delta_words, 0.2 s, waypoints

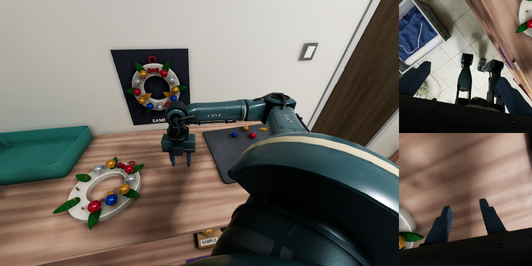R -70 407 384, -1 100 0, 100 1 0, 46. L -388 158 -33, 0 100 0, 64 0 77, 110. Base. Head -50 35. Camera 504, 0 57 82, 100 0 0

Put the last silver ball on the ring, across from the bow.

R right 52 down 1 away 16 ccw 2 B500500500
